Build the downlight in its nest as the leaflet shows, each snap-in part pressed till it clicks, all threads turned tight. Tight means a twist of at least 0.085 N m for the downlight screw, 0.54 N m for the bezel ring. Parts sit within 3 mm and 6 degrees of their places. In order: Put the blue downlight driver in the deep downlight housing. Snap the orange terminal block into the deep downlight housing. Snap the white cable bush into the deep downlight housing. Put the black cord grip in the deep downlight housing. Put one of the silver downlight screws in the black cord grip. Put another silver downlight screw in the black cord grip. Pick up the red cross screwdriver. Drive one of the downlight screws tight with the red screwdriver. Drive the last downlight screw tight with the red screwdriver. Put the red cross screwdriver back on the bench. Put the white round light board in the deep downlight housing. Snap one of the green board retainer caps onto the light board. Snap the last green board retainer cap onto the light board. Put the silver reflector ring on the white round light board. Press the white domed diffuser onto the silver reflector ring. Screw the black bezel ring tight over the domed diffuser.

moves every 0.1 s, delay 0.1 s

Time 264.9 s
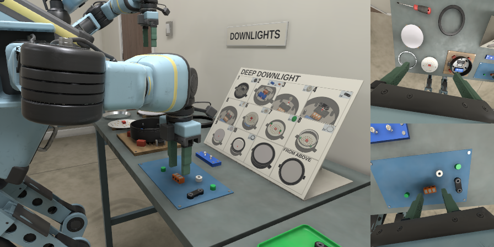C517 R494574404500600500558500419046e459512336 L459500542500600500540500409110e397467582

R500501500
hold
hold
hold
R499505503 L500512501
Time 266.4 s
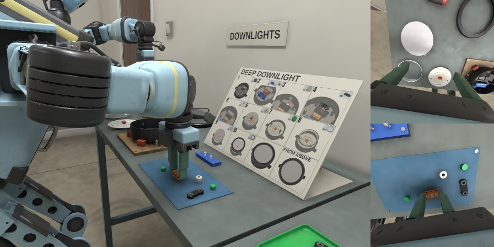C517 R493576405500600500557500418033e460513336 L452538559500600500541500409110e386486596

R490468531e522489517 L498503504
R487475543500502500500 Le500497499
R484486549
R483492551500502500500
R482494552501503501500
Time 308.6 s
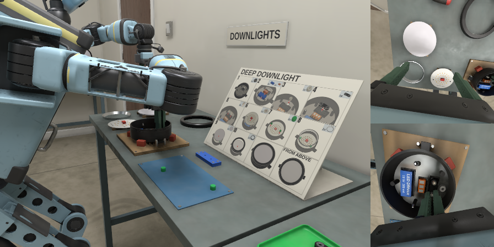C517 R475572481500600500571500571008e494525406 L451539560500600500541500409110e384487597

hold
hold
R500501500500499500510
R500501500500499500508
hold
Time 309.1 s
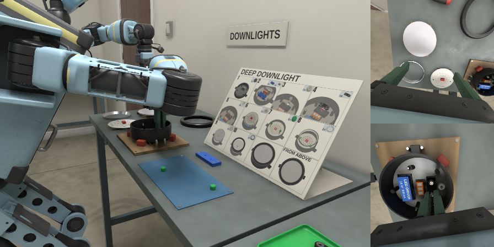C517 R475572481500600500578500562016e494526406 L451539560500600500541500409110e384487597

hold
R501498500 L501501501500499500460
R501488500 L508505507500492500460
R501476499500497500538 L516510513499484500460
R503468494500483500500 L525516520499474501460
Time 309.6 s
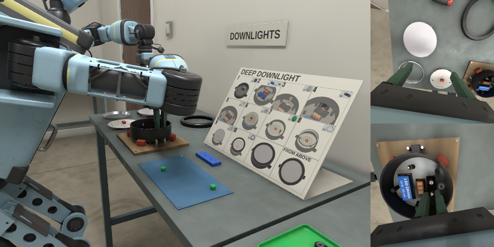C517 R475570480500600500578500563015e494525406 L452540562500600500545500411087e384488597

R506464488500467500500 L531520526499467501471
R507468483500456499500e502470485 L534522528499464500500
R507474482500452499500e501471481 L535522529499464500500
R507478482500451500500e499481482 L535522529499464500500
R508480482500450500500 L535523528500464500500
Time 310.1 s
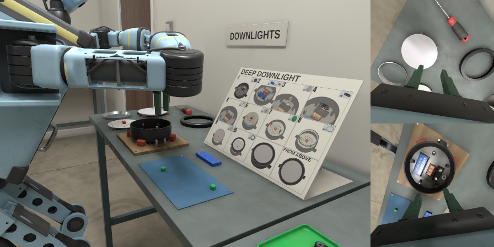C517 R478553474501600500528500596053e495512400 L468550575499600497587499451044e394492595

R508482482500450500500e498485479 L535523528500463500500
R508483481500450500500e497483480 L535523528499463500500e531512484
R508481481500450500500e496488482 L534524528499465500500
R508481482500450499500e495485483 L532525526500468499500
R507483482500450500500e495486482 L523527518500476499500
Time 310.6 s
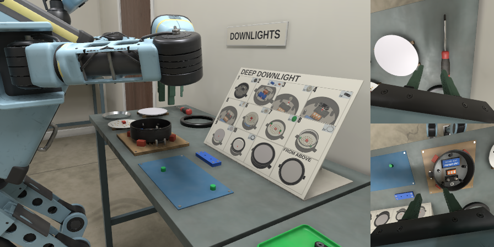C517 R482542464500600500439500579053e494505390 L487563591501600495599500517044e411499587

R507483482500450500500 L513524511500486500500
R507482481500450500500 L506514505500494500500
R508481481500451499500 L503505501
R508482482500451500500e496495486 L500503500
R508482482500450500500e493489484 L500502500
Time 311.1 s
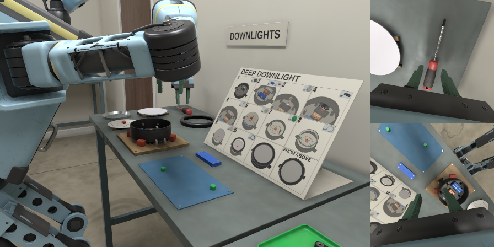C517 R486533454500600500400500498053e491502381 L494573596502600494591501541044e419506581

R507482482500450500500e493490484
R507482482500450500500
R508483482500450499500
R508483482500450499500e495498490
R507482482499451500500e491485486
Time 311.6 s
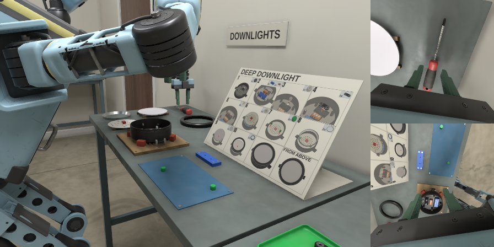C517 R490523444500600500442500418053e488499373 L494573596502600495592500540044e419507581

R507483482499453500500e487475484
R506486486500462500500e486475484
R504491490500473500500e490483490
R502495495500486500500e495492495
hold
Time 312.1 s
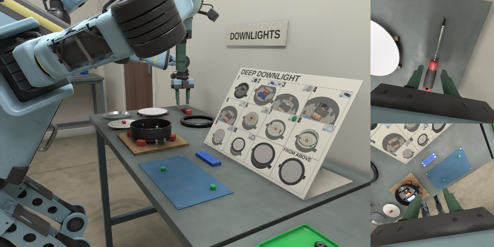C517 R493515436500600500514500401053e483489366 L494573596502600495592500540044e419507581

hold
hold
L501508501
L502516501
L501520501
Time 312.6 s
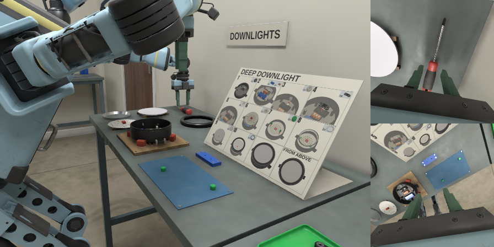C517 R493514435500600500517500402053e482489365 L494575597502600495591500540044e420507580

L501518500
L500511500
L500504500500500500460
L500501500500500500460
L500501500500500500461
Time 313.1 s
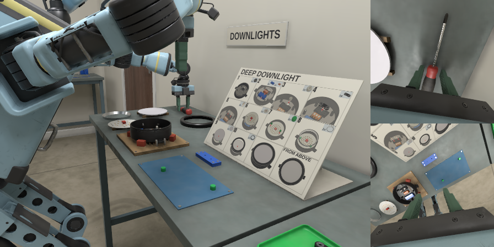C517 R494515435500600500517500402053e482489365 L494582597502600495592501540032e421512579

hold
L500498500
L500487500
L500473500
L500458499
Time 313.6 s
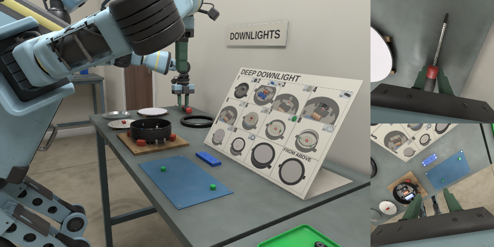C517 R494515436500600500517500402053e482489365 L495578597502600495592500540026e421511579

L499449496499500499500
L498447488496500499500
L496451479492501498500
L494462465486502496500
L491472453482502495500
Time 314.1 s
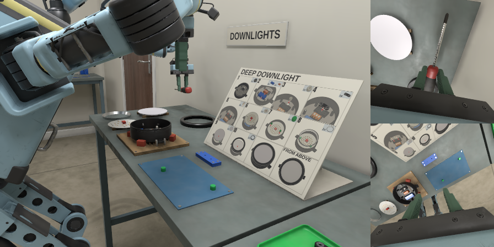C517 R494515435500600500517500402053e482489365 L493552590505599486592501539026e416498582

L489483446480502495500e477497516
R499500502 L489490442478503494500
R496498511 L489493441477503494500
R491495523e507490518 L489492442477503493500
R485494536e509484529 L488493442477503493500
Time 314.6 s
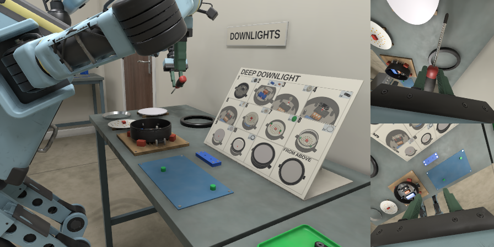C517 R492514439500600500517500401053e483489367 L488544560514586450594504534026e404498591

R481493545e511484538 L488492442477503494500
R480492548e510485542 L488493442477502494500
R480491548e507484545 L489491442477502493500
R480492548e504485545 L488492443478503494500
R480492548501499500500e501486545 L488491443478503494500
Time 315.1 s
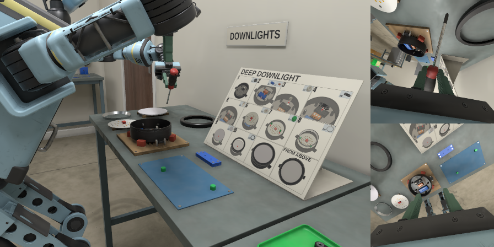C517 R482510463500600499517499401053e488480388 L482539528520556420596504527026e398507595

R480492548e498487546 L488491443477502493500
R480492546e495487545 L487490444477502493500
R484493538e494490538 L487490445477503494500
R488495528e494493528 L488490447478503494500
R494500515 L490492455482502495500
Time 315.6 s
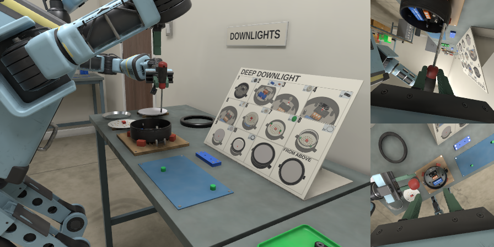C517 R472506486500600500518500402053e486473412 L475534498519517403598502520026e399523594

R498502504 L492493467486501496500
R500502500 L496496482
L499499494497500499500
R500501500
L500501501500500500500
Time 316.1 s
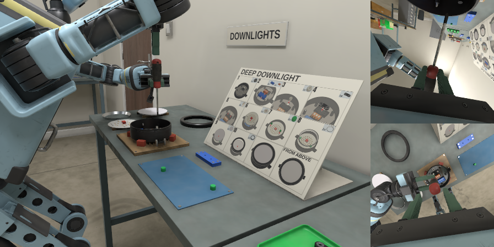C517 R471506489500600500518500402053e485473416 L472532486518499402598500518026e402536588

hold
hold
hold
R501508497
R502517494
R502525495
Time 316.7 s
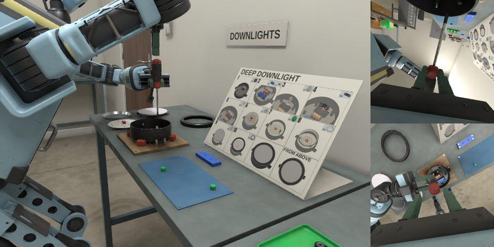C517 R471508488500600500518500402053e486473415 L472532487518500402598500518026e402536588

R501530498 L500500500
R500529500
R499524500e504510500
R500514500e502505499
hold
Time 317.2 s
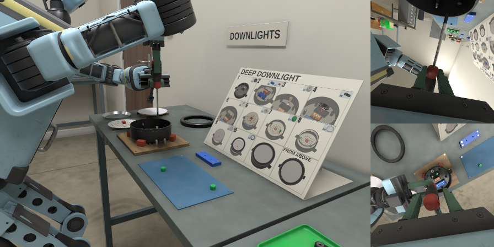C517 R472522487500600500518500402053e489480413 L472532487518500402598500518026e402536588

R500500500
R500500500500500500460
R500500500500500500460
R500500500500500500460
R500500500500500500467
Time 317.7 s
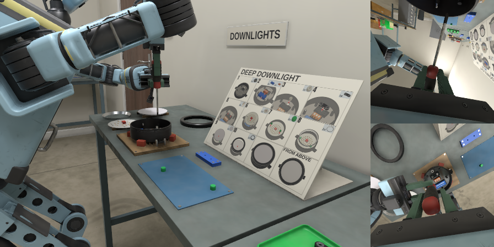C517 R472523487500600500518500402033e489481413 L472532487518500402598500518026e402536588

hold
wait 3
L500500500500500500520
hold
hold
hold
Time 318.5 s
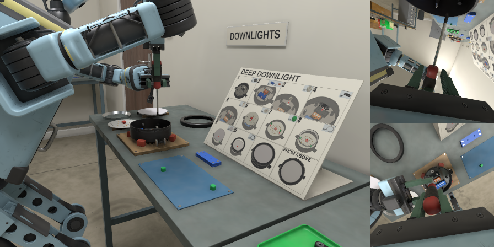C517 R472523487500600500518500402029e489481413 L472532487518500402598500518046e402536588

L499500505
L497500515
R500500500500495500500 L495500527
R499501501500486500500 L494500537
R499504501500473500500 L494500537
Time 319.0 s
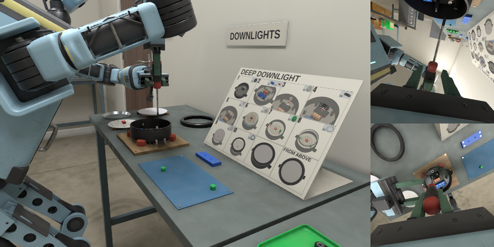C517 R472523487500600500523500403029e489481413 L471532495518500402598500518046e398536591

R500507500500460500500e504512502 L494501530
R500508500500452500500e504512501 L497500519
R500509500500448500500e504514503 L499500508
R500509500500447500500e504515503
R500508500500448499500e504515501
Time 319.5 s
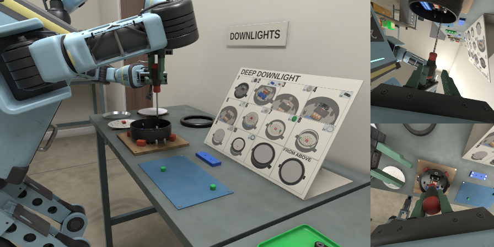C517 R472527487500600500587500451029e491488414 L469532506518500402598500518046e390535595

R499507500501456499500e503513501
R499505500500467500500e502509501
R500503500500480500500
R500502500500491500500
R500502500
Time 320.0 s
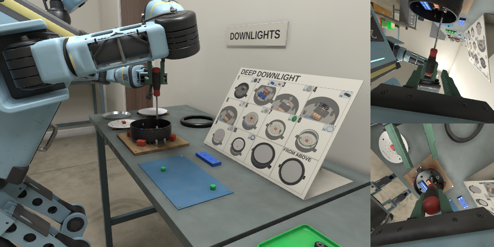C517 R472530487500600500599500511029e493493415 L469532506518500402598500518046e390535595

hold
hold
R500500500
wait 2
R499501499
R499503499499500500500
R499504499
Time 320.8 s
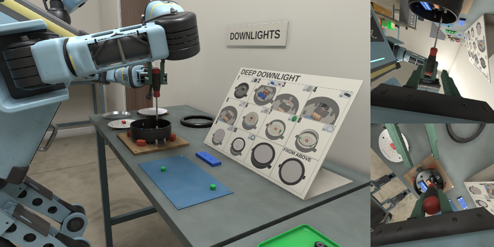C517 R471531487500600500599500512029e493494415 L469532506518500402598500518046e390535595

R499505500
R500506500
R500505500500504500500
R500503500500525500500
R500503500500547500500e499493497
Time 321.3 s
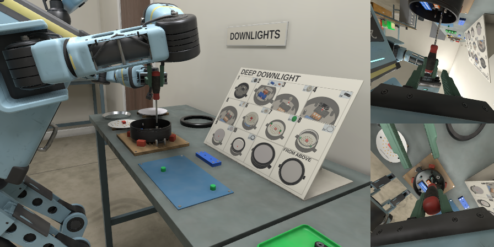C517 R471533487500600499600500505029e493495415 L469532506518500402598500518046e390535595

R501503500500558500500
R501503500499560500500e498490498
R501503500499560501500
R501503500499560500500e497488498
R501503500499560500500
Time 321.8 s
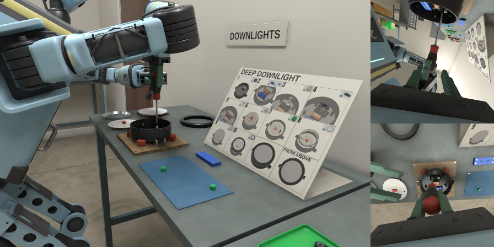C517 R471533487499600499553500415029e492490414 L469532506518500402598500518046e390535595

R501503500499560500500
R501503499499560500500e497488496
R501503499500560500500
R500503499499559500500e496487496
R500503499499559500500
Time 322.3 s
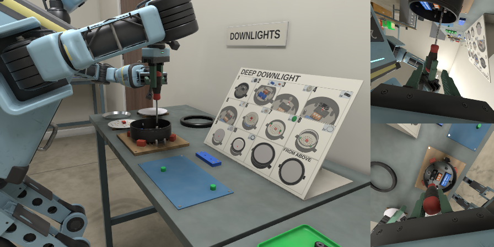C517 R471533487499600501447500415029e491484412 L469532506518500402598500518046e390535595

R500503499499560500500e494484498
R501503499499560501500
R500503499499560501500
R500503499499560500500e493485501
R500503500499560500500
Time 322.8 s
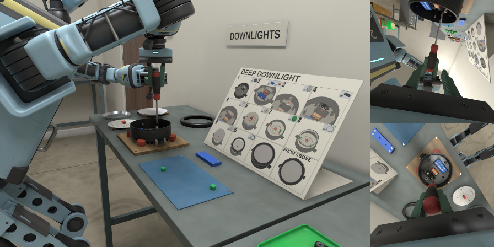C517 R472533487500600502400499510029e488477411 L469532506518500402598500518046e390535595

R500503500499560500500e491483502
R500503500499560500500
R500503499499560500500e489482502
R500503499499560500500
R500503500499560500500
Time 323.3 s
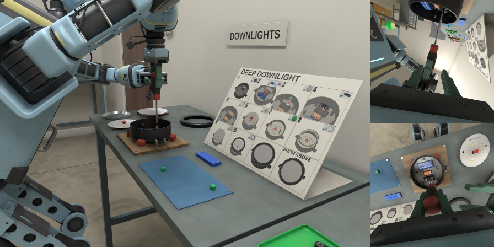C517 R471534487500600501465499594029e483467411 L469532506518500402598500518046e390535595

R499503500499559500500e486480506
R500503500499559500500
R500503500499560500500
R500502500499556500500
R500497500500535500500
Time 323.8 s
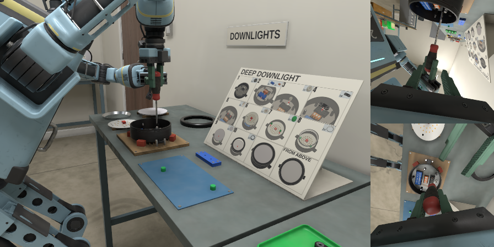C517 R471534487500600500567500574029e476458413 L469532506518500402598500518046e390535595

R500491500500509499500e504504497
R500492500500479500500e525530492
R501497500500455500500e535547492
R502500499500445500500
R501500500500443500500
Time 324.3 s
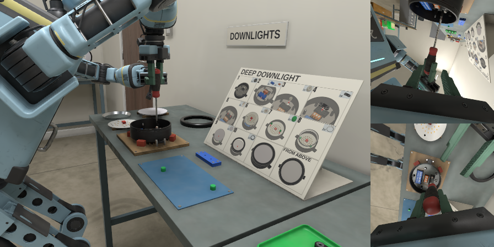C517 R471531487501600500547500588029e482466412 L469532506518500402598500518046e390535595

R499499500500442500500
R500500500501442500500
R501500500501442500500
R500500500500442499500
R500500501500442499500
